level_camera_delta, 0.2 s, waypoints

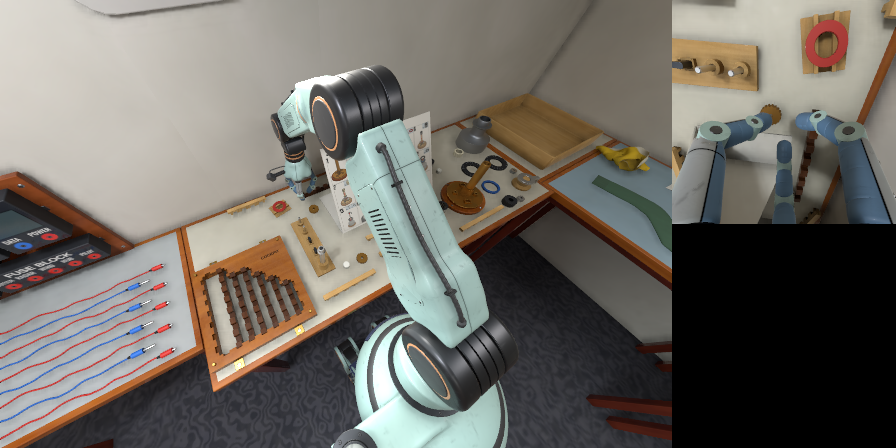R -119 605 536, 3 100 -7, -6 7 100, 30, tips 0 -23 146, 20 11 146, -20 12 147. Base. Camera 693, 0 83 55, 100 0 0

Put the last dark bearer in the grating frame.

R525507554500478502501t500500500i499500500m500500500 B500500500
